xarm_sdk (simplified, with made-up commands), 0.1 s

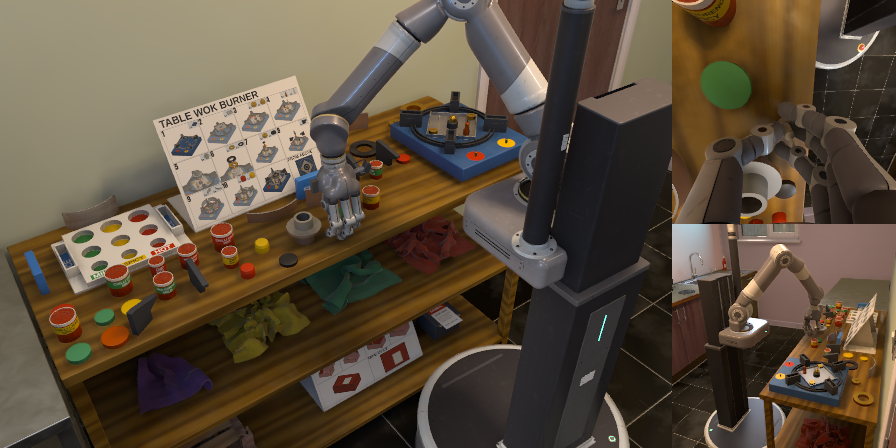R 361 374 34, -10 0 -99, -99 2 10, 7, tips 0 -12 174, 30 1 174, 0 18 179, -30 -2 174. Base. Camera -755 1002 1010, 70 -39 -60, -51 -86 -4
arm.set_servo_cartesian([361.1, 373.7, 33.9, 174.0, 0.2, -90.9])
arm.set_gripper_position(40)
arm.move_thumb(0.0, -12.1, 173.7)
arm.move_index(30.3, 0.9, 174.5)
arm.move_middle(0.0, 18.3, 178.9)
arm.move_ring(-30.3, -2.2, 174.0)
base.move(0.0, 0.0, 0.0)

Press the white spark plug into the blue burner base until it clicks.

arm.set_servo_cartesian([361.2, 373.9, 39.7, 174.0, 0.2, -90.9])
arm.set_gripper_position(0)
arm.move_thumb(0.0, -1.0, 168.9)
arm.move_index(30.3, 0.2, 174.4)
arm.move_middle(0.0, 0.3, 171.9)
arm.move_ring(-30.3, -2.6, 173.8)
base.move(-0.1, 0.0, 0.0)
